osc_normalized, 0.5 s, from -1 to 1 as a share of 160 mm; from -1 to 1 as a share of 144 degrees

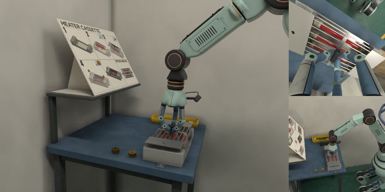R 458 -21 84, 4 -3 -100, -9 99 -4, 14, tips 0 -18 146, 11 8 145, -11 8 144. Base. Camera 215 718 345, 43 -88 -18, -90 -44 3

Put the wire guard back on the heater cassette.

[0.000, -0.002, -0.060, -0.003, 0.001, 0.000, 0.99, 0.000, 0.000, 0.000, 0.000, 0.000, 0.000, 0.000, 0.000, 0.000, 0.000, 0.000, 0.000]
